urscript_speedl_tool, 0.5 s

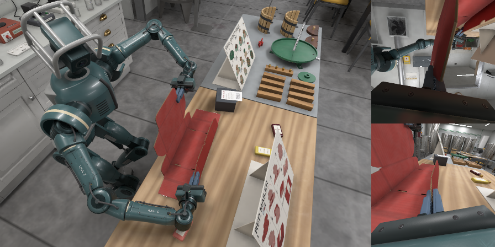R 49 871 469, 25 19 95, 92 -37 -17, 4. L -37 714 769, -30 16 -94, 92 -21 -33, 3. Base. Camera 1706, 0 75 66, 100 0 0

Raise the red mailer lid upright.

speedl(in_tool([0.001, -0.028, 0.007, 0.22, -0.19, -0.80]), a=5) # right
rq_move(242) # right
speedl(in_tool([0.001, 0.011, 0.000, 0.01, 0.00, -0.03]), a=5) # left
rq_move(255) # left
set_base([0.000, 0.000, 0.000])
